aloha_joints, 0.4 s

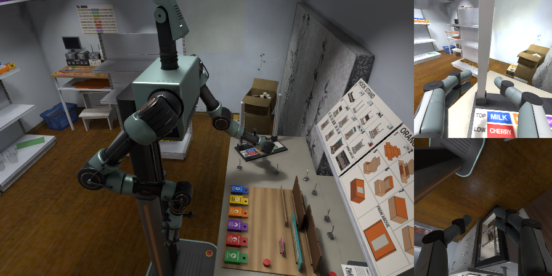R joints -55 9 133 -1 -99 61, 53 -292 962, -33 -14 -93, 56 -82 -7, 40, tips 0 -29 145, 12 28 147, -12 28 147. L joints 21 8 37 -56 -104 -143, 338 513 954, -54 81 -23, 83 55 0, 40, tips 0 29 146, 12 -28 146, -12 -28 147. Torso joints 932. Base. Camera 351 -936 1878, -15 82 -55, 99 16 -3
[0.365, 0.145, 0.653, -0.973, -1.818, -2.487, 0.31, 0.000, 0.029, 0.146, 0.012, -0.028, 0.146, -0.012, -0.028, 0.147, -0.954, 0.162, 2.323, -0.012, -1.720, 1.072, 0.32, 0.000, -0.029, 0.145, 0.012, 0.028, 0.147, -0.012, 0.028, 0.147, 0.932, 0.000, 0.000, 0.000]

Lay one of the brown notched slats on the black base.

[0.370, 0.147, 0.642, -0.971, -1.814, -2.482, 0.31, 0.000, 0.029, 0.146, 0.012, -0.028, 0.146, -0.012, -0.028, 0.147, -0.954, 0.161, 2.323, -0.013, -1.720, 1.072, 0.32, 0.000, -0.028, 0.146, 0.012, 0.028, 0.147, -0.012, 0.029, 0.147, 0.932, 0.000, 0.000, 0.000]
